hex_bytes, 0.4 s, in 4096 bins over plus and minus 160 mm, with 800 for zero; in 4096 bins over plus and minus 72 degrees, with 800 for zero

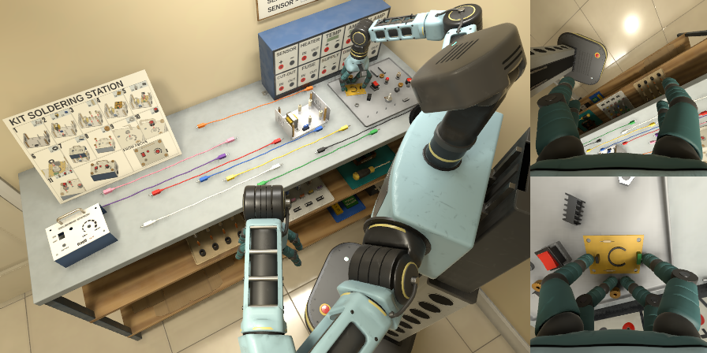R 286 943 1025, 0 100 1, -99 0 -12, 63, tips 19 -40 132, 19 39 131, -19 10 131, -19 -10 131. L -31 747 283, -1 100 0, -99 -1 14, 112, tips 19 66 131, 19 -66 131, -19 -66 131, -19 66 131. Base. Camera 963, -4 84 54, 100 5 0

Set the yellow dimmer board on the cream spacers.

8008008008008008009718008347F38007C17FF8007D8804800828804800800800800800800000800800800800800800800800800800800800800800800
